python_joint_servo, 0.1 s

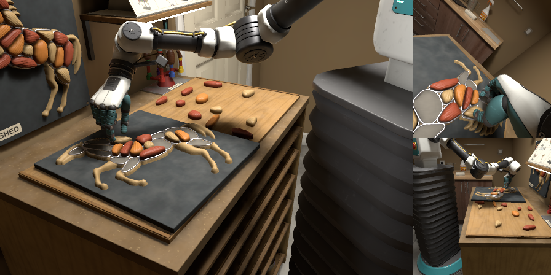R joints 15 46 82 79 -75 -57, 464 -431 76, 6 6 -100, 66 75 8, 20, tips 15 22 124, 15 72 125, 6 43 74, -10 40 66, -22 39 59. Torso joints 443. Base. Camera 541 361 471, -33 -82 -47, -93 38 -1
arm.servo_j([0.258, 0.811, 1.423, 1.386, -1.303, -0.998])
arm.gripper.move(0.020)
arm.move_thumb(0.015, 0.022, 0.124)
arm.move_index(0.015, 0.072, 0.125)
arm.move_middle(0.006, 0.043, 0.074)
arm.move_ring(-0.010, 0.040, 0.066)
arm.move_little(-0.022, 0.039, 0.059)
torso.move(0.443)
base.move(0.000, 0.000, 0.000)

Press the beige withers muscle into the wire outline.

arm.servo_j([0.239, 0.808, 1.423, 1.409, -1.278, -1.012])
arm.move_index(0.015, 0.071, 0.125)
arm.move_little(-0.021, 0.039, 0.059)
